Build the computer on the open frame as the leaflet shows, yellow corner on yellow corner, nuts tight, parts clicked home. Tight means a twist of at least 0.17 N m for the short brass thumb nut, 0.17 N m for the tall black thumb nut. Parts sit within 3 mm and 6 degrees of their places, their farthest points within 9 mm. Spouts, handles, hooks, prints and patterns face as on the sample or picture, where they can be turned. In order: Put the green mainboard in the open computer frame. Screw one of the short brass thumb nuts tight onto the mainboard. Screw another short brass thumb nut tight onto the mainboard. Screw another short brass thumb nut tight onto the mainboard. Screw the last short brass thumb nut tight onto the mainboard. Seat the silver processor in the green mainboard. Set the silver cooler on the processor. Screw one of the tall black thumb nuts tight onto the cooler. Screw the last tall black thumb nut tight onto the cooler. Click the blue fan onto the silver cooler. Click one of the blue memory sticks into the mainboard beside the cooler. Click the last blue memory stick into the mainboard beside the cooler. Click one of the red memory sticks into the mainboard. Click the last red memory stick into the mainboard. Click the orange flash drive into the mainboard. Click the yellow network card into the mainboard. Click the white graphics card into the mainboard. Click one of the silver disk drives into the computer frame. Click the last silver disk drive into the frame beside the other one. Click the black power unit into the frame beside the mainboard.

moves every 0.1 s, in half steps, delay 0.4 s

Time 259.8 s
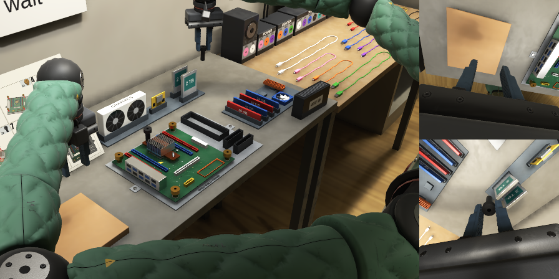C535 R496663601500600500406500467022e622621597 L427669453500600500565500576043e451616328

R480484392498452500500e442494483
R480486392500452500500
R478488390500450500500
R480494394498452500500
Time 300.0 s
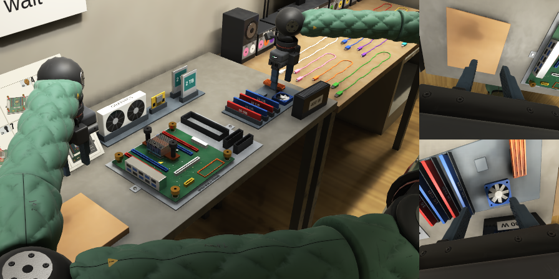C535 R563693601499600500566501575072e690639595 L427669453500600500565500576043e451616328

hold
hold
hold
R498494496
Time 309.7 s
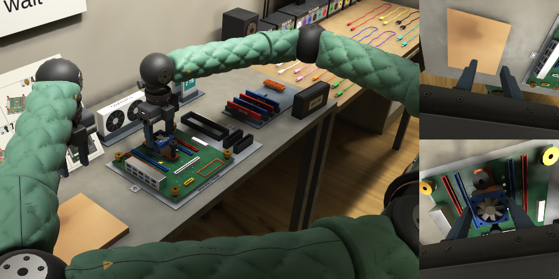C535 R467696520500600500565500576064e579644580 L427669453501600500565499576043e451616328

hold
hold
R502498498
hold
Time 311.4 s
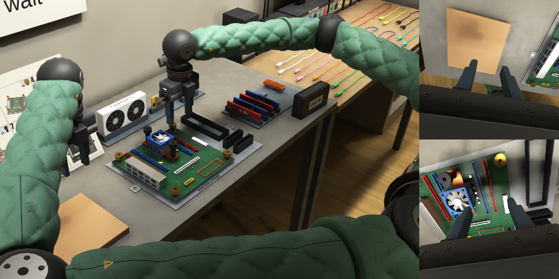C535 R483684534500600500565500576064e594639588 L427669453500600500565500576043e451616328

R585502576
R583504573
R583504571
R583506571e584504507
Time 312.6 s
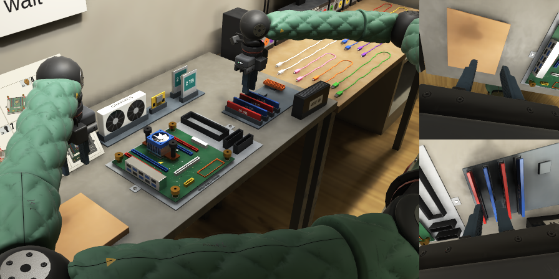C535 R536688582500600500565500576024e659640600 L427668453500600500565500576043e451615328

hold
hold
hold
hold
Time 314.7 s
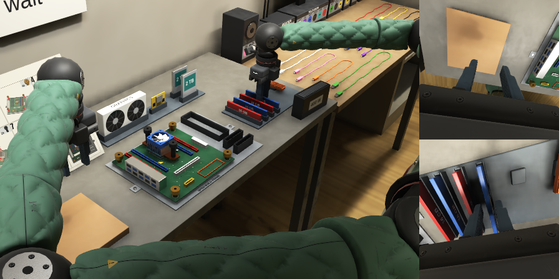C535 R547702593500600501564499576024e673644599 L427669453500600500565500576043e451616328

hold
R500476498
R500450496
R494426492
R486410484e468476505
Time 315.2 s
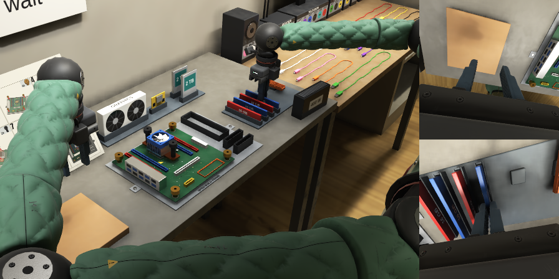C535 R547701593500600501565499576005e673644599 L427669453500600500565500576043e451616328

R471410467e450472507 Le496494514
R455412455e432472511
R443424445
R439430441
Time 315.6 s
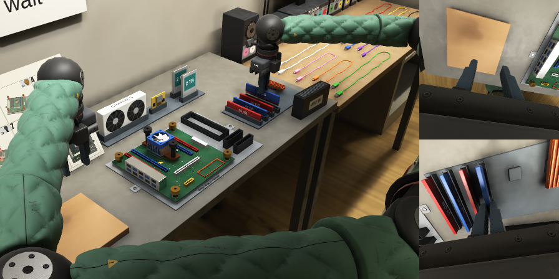C535 R546692593500600501564500576005e673642599 L427669453500600500565500576043e451616328

R435436435
R435444433
R433450431e402476496
R431454431
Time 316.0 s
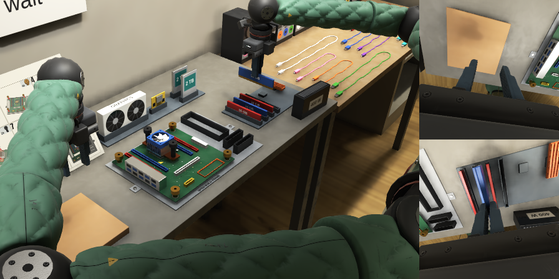C535 R537674584500600501565499576005e662635600 L427669453500600500565500576043e451616328

R431458431
R429462429498500502500
R427466429
R427470429
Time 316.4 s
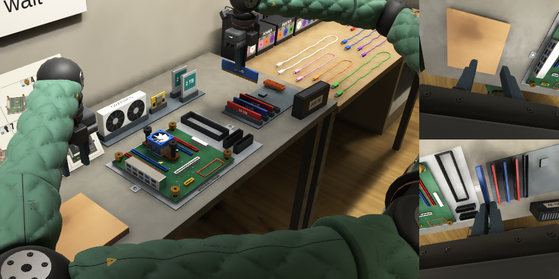C535 R522662569500600501565499576005e643630600 L427669453500600500565500576043e451615328

R427474427
R427478427e397482466
R427484427
R425488425
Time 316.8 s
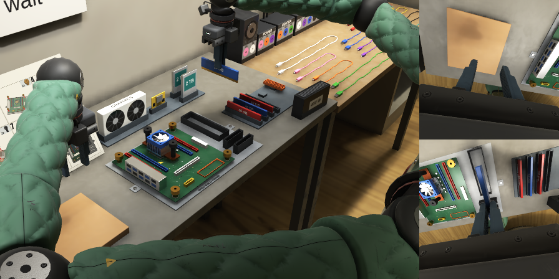C535 R506654554500600500565500576005e622626597 L427669453501600500565500576043e451615328

R425496427
R425506427
R429520431
R435534435
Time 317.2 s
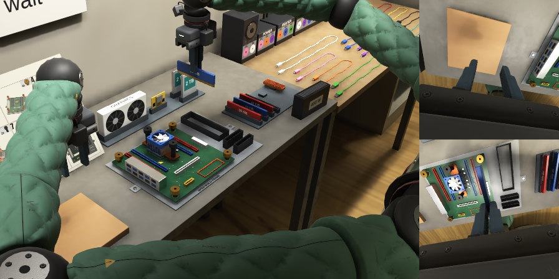C535 R489650537500600500565500576005e601621590 L427669453501600500565500576043e451615328

R445556445
R457576457
R473592472
R486598484
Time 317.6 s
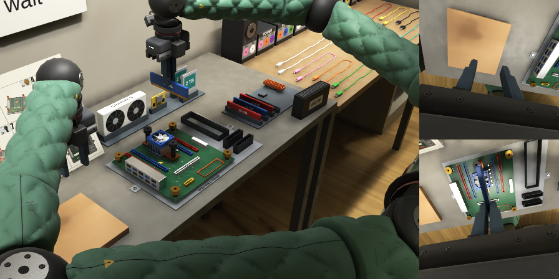C535 R474651523500600500565500576005e582621580 L427669453501600500565500576043e451615328

R494602492
R500598496
R502582498
R502558500
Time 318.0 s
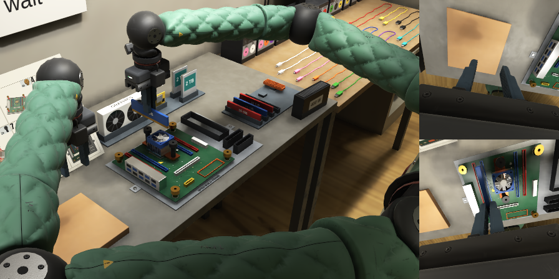C535 R462669511500600500565500576005e571629574 L427669453501600500565499576043e451615328

R502530500
R502508500
R504496500
hold
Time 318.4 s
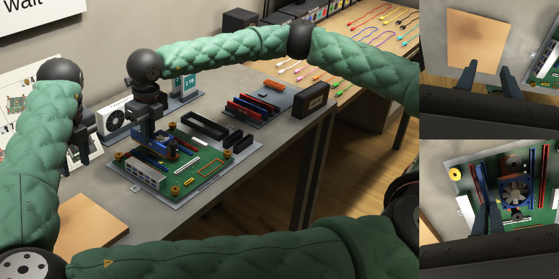C535 R461690510500600500565500576005e570640573 L427669453500600500565500576043e451615328

hold
hold
R504496502
hold
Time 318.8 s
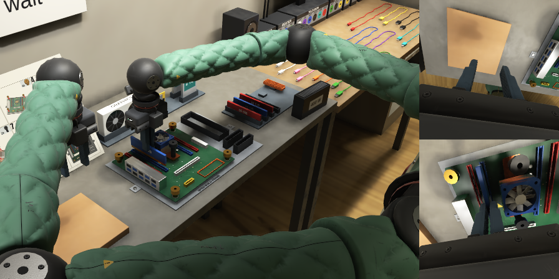C535 R461695509500600500565500576005e570642573 L427669453501600500565499576043e451615328

R504496502
hold
hold
hold
R502500500
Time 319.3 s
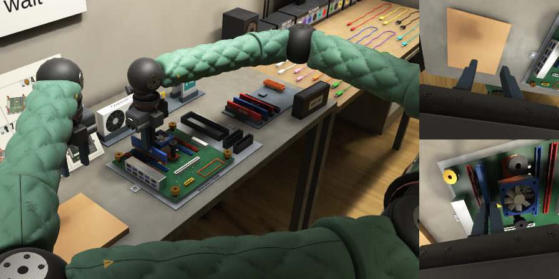C535 R461694510500600500565500576005e571642574 L427669453501600500565499576043e451615328

R504504500
R504508500500502500500
R504508502
R502508500
R502508500
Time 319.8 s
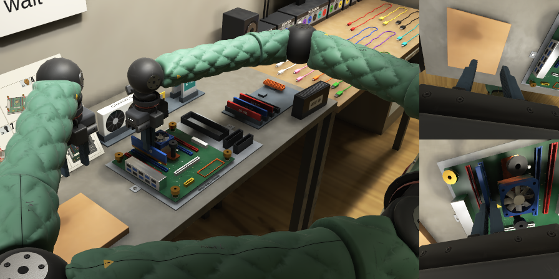C535 R461695510500600500565500576005e571642574 L427669453501600500565499576043e451615328

R504506500
hold
hold
R504504500
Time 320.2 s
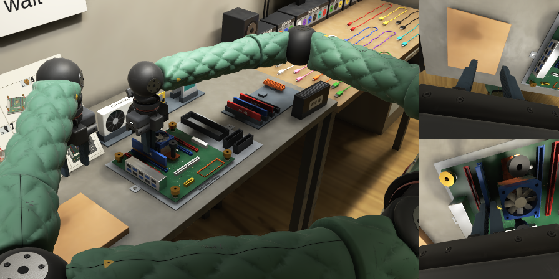C535 R461697510500600500565500576005e571643574 L427669453501600500565500576043e451615328

R504508500
R504510500
R504514502
R504518502
R504522502
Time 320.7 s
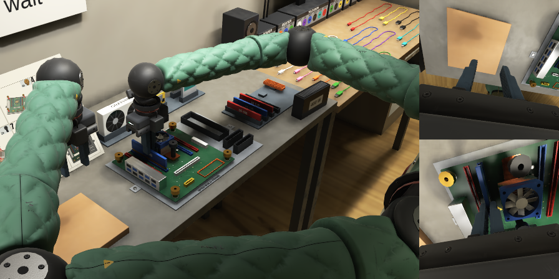C535 R461698510499600500565501576005e571644574 L427669453501600500565499576043e451615328

R504524502
R504526502
hold
R504524500
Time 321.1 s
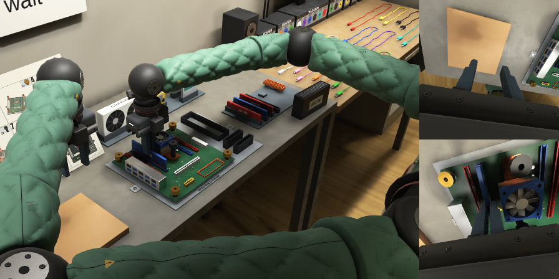C535 R461698510499600500565501576005e571645574 L427669453500600500565499576043e451615328

hold
hold
R504510502
R504502502500500498510
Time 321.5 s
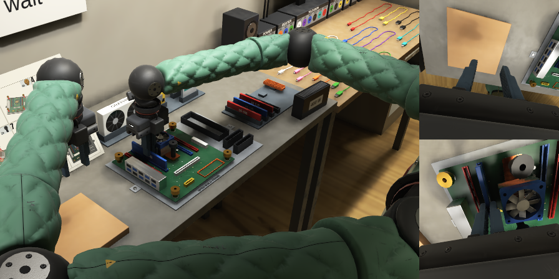C535 R461700510499600500565501576005e571645574 L427669453500600500565499576043e451615329

R504500500500500498507
R504498500
hold
hold
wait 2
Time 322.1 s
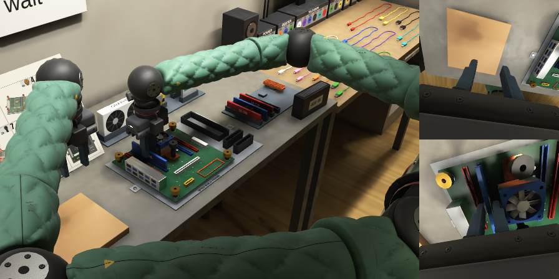C535 R461700510500600500565500576013e571645573 L427669453501600500565499576043e451615329

hold
hold
R502468500
R504440500
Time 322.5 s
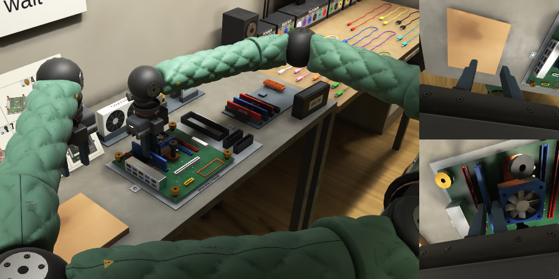C535 R461700510500600500565500576012e571645574 L427669453500600500565500576043e451615328

R510428504e498466500
R518436514
R539450535
R563468557
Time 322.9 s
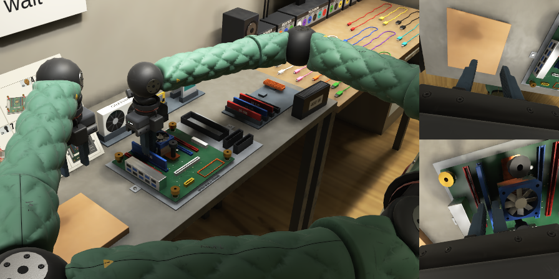C535 R461695510500600500565500576012e571644574 L427669453501600500565500576043e451615328

R577486569
R583494573500500500512
R585498574
R585498572
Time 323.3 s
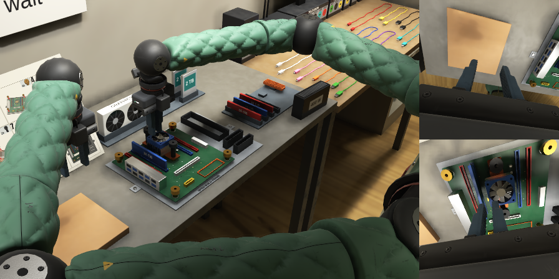C535 R467683516500600500565500576012e575636577 L427669453501600500565499576043e451615328

R587500576
R585502576e589502532
R583504575
R585506578
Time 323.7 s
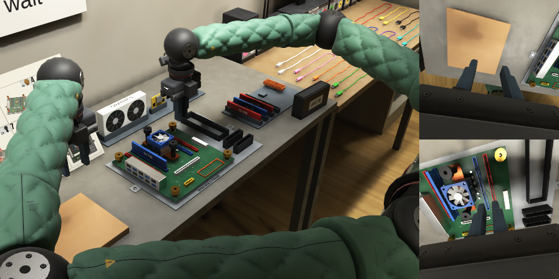C535 R484683532500600500565500576012e594636588 L427669453500600500565500576043e451616328

R585510574
R585508576
R583510573
R585514576
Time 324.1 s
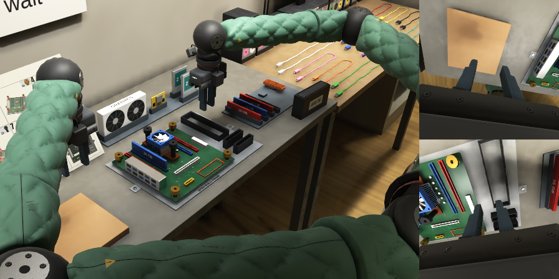C535 R502684549500600500565500576024e617636596 L427669453501600500565499576043e451615328

R583518573e586504504
R579520569
R559522551
R539524533
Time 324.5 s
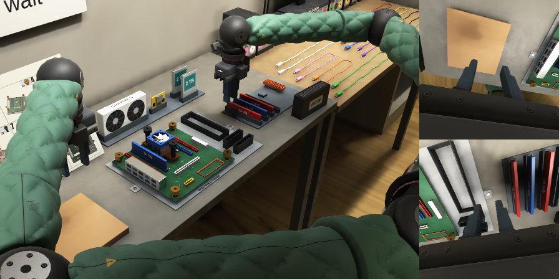C535 R520686565500600500565500576024e639639600 L427669453500600500565499576043e451615328

R518516516
R506504504
hold
hold
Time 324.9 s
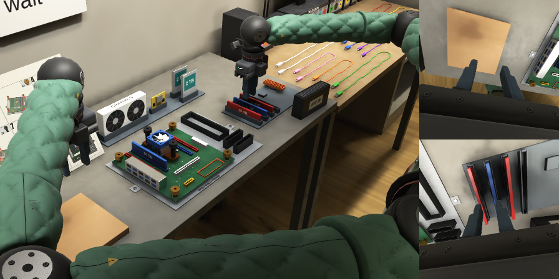C535 R535692579500600500565500576024e658640601 L427669453500600500565500576043e451615328

hold
hold
R500496496
hold
hold
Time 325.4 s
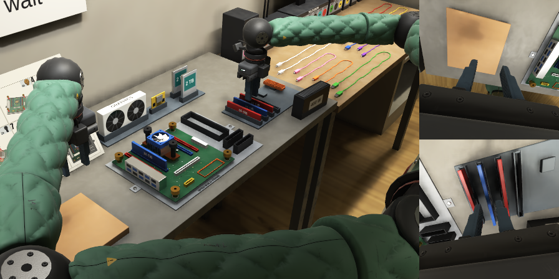C535 R536693580500600500565500576024e661640600 L427669453500600500565500576043e451615328

R500498498
hold
hold
R502516500
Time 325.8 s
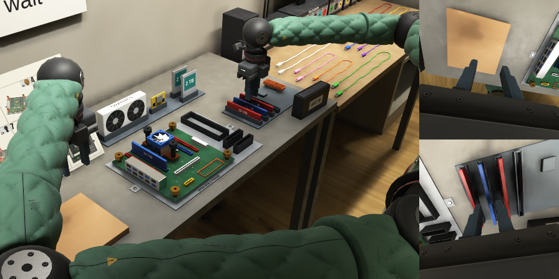C535 R536693580500600500565500576024e661640600 L427669453500600500565500576043e451615328

R502534500500498502500
R502538500
R500530500
R502516500
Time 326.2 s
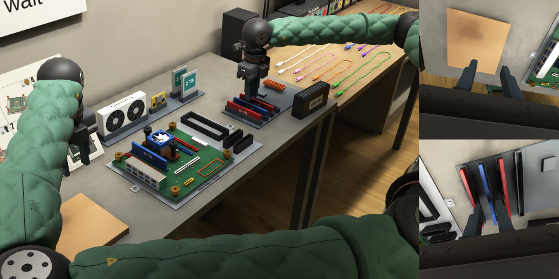C535 R536694580500600500565500576024e661640600 L427669453500600500565500576043e451615328

R502502498
hold
R500496498500500500476
hold
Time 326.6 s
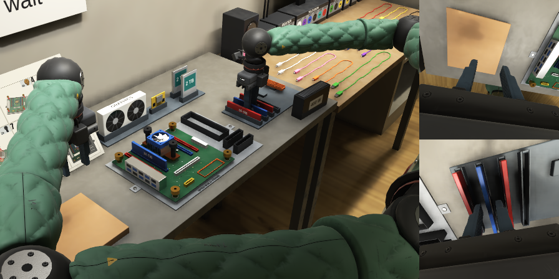C535 R536702580500600500565500576024e661644600 L427669453500600500565500576043e451615328

hold
hold
hold
hold
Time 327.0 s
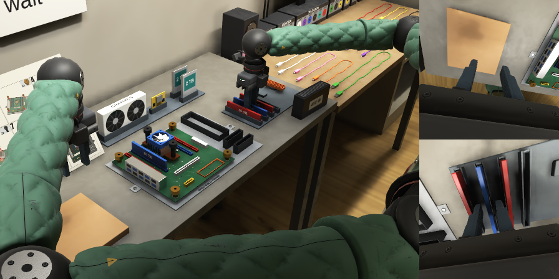C535 R536702580500600500565500576024e661644600 L427669453500600500565500576043e451615328

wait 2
R502476498
R502452498
R496430494e478478502
R488422486e468472503 Le494510516
R469432469
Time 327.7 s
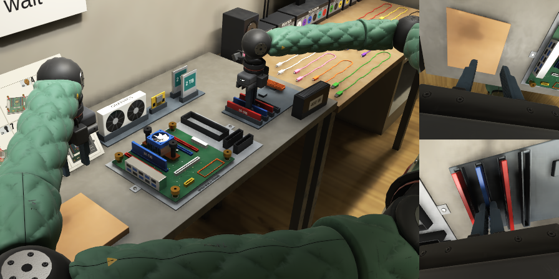C535 R536702580500600500565500576005e661644600 L427669453500600500565500576043e451615328

R447448453
R429462441
R425480435
R423488431e392496494
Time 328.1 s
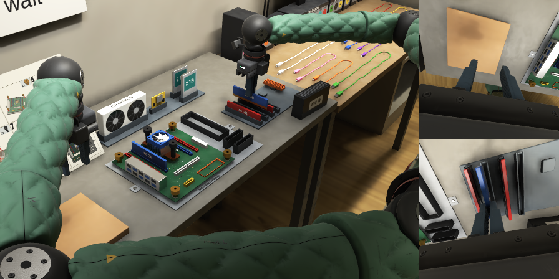C535 R534689579499600500564500576005e659639600 L427668453500600500565500576043e451615328

R423492429e390496488
R423494429e390502484
R421500431e390506480
R423504433e394506476
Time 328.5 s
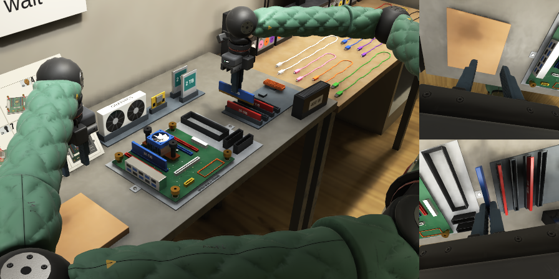C535 R520681567500600500565500576005e642637600 L427669453501600500565500576043e451616328

R425506433
R425512433
R425520435500500500500
R433532441
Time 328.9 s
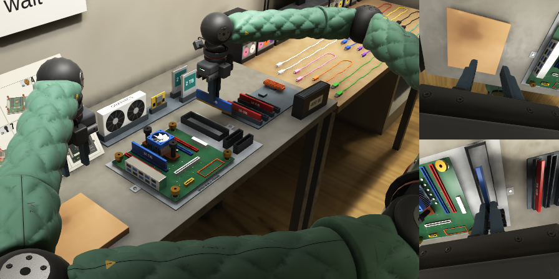C535 R503680552500600500565500576005e620635597 L427669453500600500565500576043e451616328

R445542449
R469544469
R488542488
R500522496
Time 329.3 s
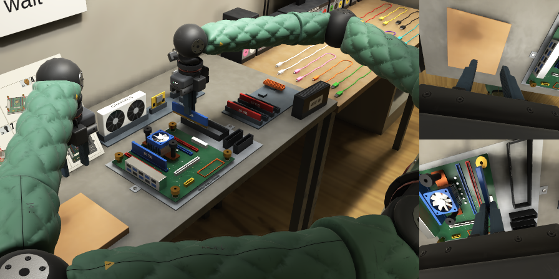C535 R485684537501600500565500576005e600637590 L427669453501600500565500576043e451616328

R502506500
hold
hold
hold
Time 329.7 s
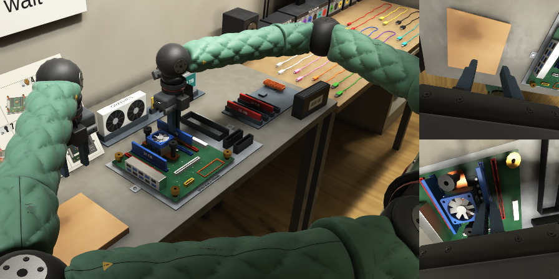C535 R477694529501600500565500576005e590642586 L427669453501600500565499576043e451616328

hold
R504496502
R506496502
hold
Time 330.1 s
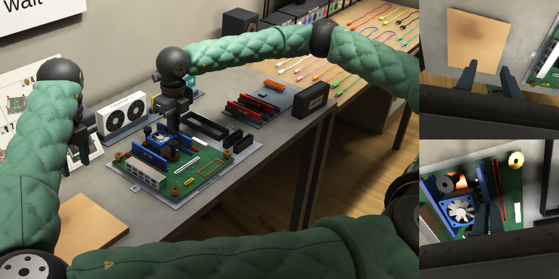C535 R477695529500600500565500576005e590643586 L427669453500600500565500576043e451616328

hold
hold
R502500502
R502504502
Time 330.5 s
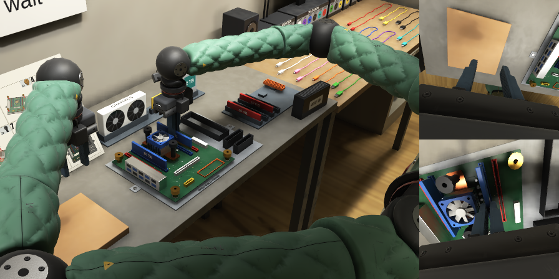C535 R477695529500600500565500576005e590642586 L427669453501600500565500576043e451616328

R502508502500502500500
R502508500
R502508500
R502506500
hold
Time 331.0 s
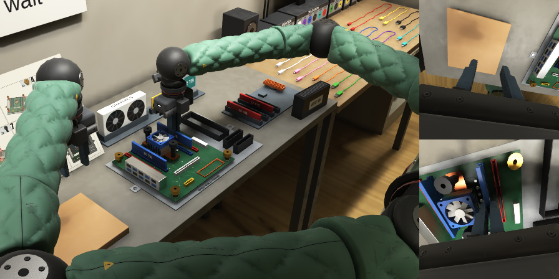C535 R477696529500600500565500576005e590643586 L427669453501600500565499576043e451616328

R502496502
hold
hold
hold
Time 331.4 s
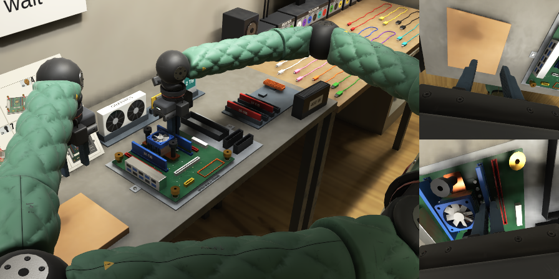C535 R477698529500600500565500576005e590644586 L427669453501600500565499576043e451616328

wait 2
R502500502
R502504502
R502508502
R502510502
R502514502
R502516502
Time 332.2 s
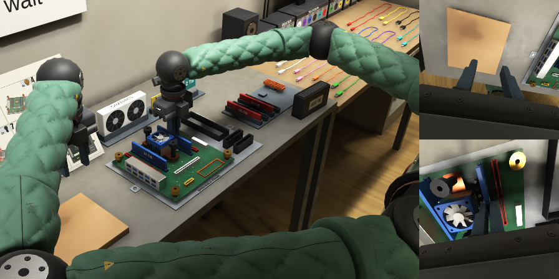C535 R477698529501600500565500576005e590644586 L427669453500600500565499576043e451616328

R502518502
R502520502
R502516502
hold
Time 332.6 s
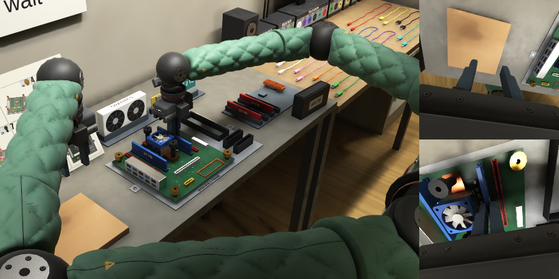C535 R477699529500600500565500576005e590645586 L427669453500600500565499576043e451616328

hold
R502506502
R502500502500500500510
R502498502500500500507
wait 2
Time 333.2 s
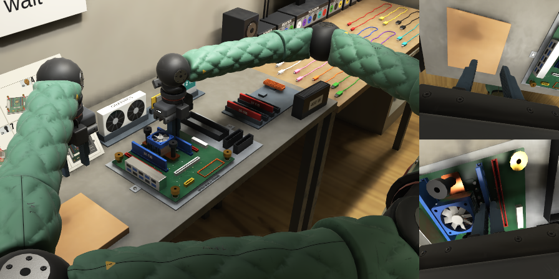C535 R477700529500600500565500576005e590645585 L427669453500600500565499576043e451616329

hold
R504494500
hold
hold
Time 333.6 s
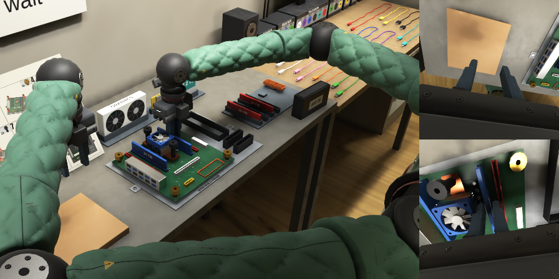C535 R477700529500600500565500576012e590645586 L427669453501600500565499576043e451616328

hold
R504472500
R508448504
R526450518
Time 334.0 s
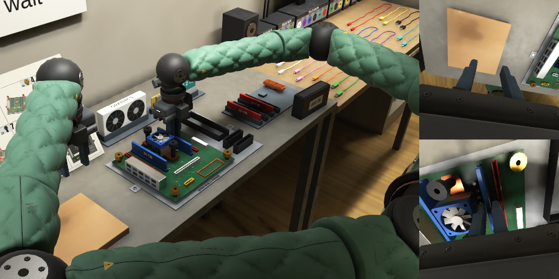C535 R477700529500600500565500576012e590645586 L427669453501600500565499576043e451616328

R545464537
R567476557
R581486569500500500512
R589494574
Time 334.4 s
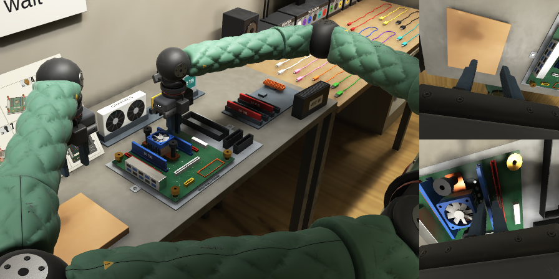C535 R477694530500600500565500576012e591642586 L427669453501600500565499576043e451616328

R587496572e592500528
R587498572e592498524
R587498574
R585500574
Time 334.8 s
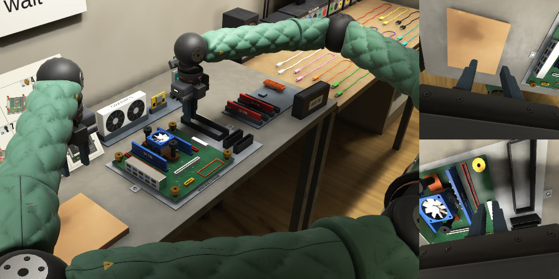C535 R490689541500600501565500576012e606640593 L427669453500600500565500576043e451616328

R587502574
R585504572
R585504572e590502504
R585506570e584502499
